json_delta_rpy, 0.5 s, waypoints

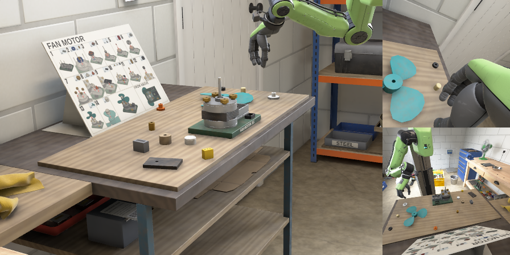R 355 -368 145, 0 -2 -100, 38 -93 2, 28, tips 15 25 124, 23 68 126, 6 68 125, -10 41 66. Base. Camera 522 1485 491, 3 -96 -29, -100 -2 -4

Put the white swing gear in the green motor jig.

{"arm": {"position": {"x": 0.9, "y": 0.1, "z": -0.1}, "grip": 0.30, "thumb": {"thumb_x": -0.2, "thumb_y": -0.5, "thumb_z": -0.2}, "index": {"index_x": 0.0, "index_y": -0.6, "index_z": 0.0}, "middle": {"middle_x": 0.0, "middle_y": -0.1, "middle_z": 0.0}, "ring": {"ring_x": 0.0, "ring_y": 0.0, "ring_z": -0.4}}, "base": {"forward": 0.0, "left": 0.0, "turn_left": -8.3}}
